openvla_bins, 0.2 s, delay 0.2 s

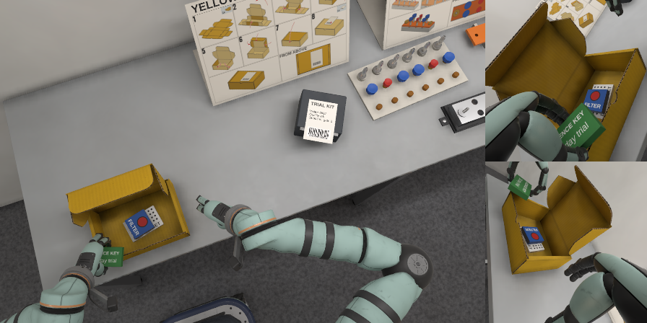R -61 130 957, -4 25 97, -82 -56 11, 74, tips 13 -4 105, 18 82 105, 4 82 105. L -316 220 944, 1 26 96, 1 96 -26, 40, tips 13 -13 104, 17 -65 105, 4 -66 105. Base. Camera 1932, 0 -28 -96

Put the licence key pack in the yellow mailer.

129 128 127 128 127 128 233 128 128 128 128 128 128 128 128 128 138 110 143 128 127 126 80 128 128 128 128 128 128 128 128 128 128 128 128
